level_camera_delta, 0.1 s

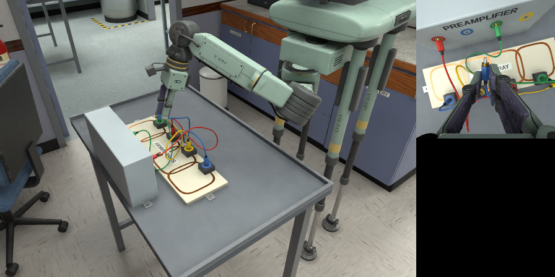R -144 515 852, -31 94 -15, -36 3 93, 12. Base. Camera 1531, -1 59 81, 100 2 0

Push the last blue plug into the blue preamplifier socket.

R484535471501484502488 B500500500
